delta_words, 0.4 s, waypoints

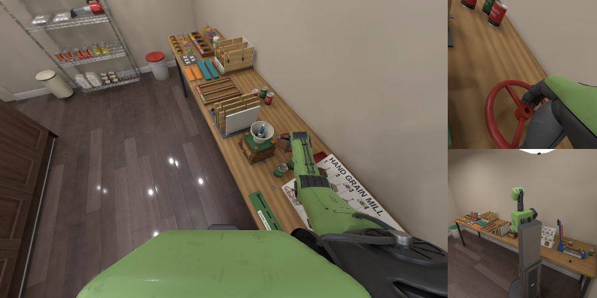R 384 748 495, 3 100 -2, 48 0 88, 77, tips 15 0 124, 24 92 125, 7 93 125, -10 42 57. Base. Head 0 58. Camera 803, 0 85 53, 100 0 0

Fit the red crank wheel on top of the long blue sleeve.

R left 1 up 102 cw 5 close 15t502533498i499482500m500483498r500501499 B500500501
